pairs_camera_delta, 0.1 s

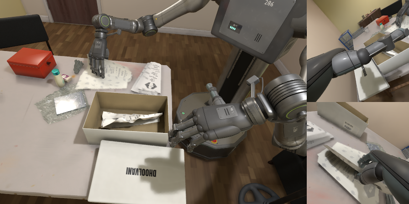R -275 -193 996, 0 66 75, -17 74 -65, 36, tips 23 61 143, 26 120 149, 5 109 149, -14 109 144, -33 110 128. L 121 101 506, -24 65 72, 97 15 19, 83, tips 146 -24 50, 25 -124 148, 5 -125 149, -15 -125 145, -32 -83 130. Camera 1367, 7 -67 -74

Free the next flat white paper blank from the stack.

R: position x=+0 y=+0 z=+1 rotation rx=+0.1 ry=+0.1 rz=+0.0 grip=-3 thumb thumb_x=+0 thumb_y=+0 thumb_z=+0 index index_x=+0 index_y=-7 index_z=+0 middle middle_x=+0 middle_y=-1 middle_z=+0 ring ring_x=+0 ring_y=+0 ring_z=+0 little little_x=+0 little_y=+0 little_z=+0 | L: position x=+0 y=+0 z=+0 grip=-1 index index_x=+0 index_y=+0 index_z=+0 middle middle_x=+0 middle_y=+0 middle_z=+0 ring ring_x=+0 ring_y=+0 ring_z=+0 little little_x=+2 little_y=+0 little_z=-1
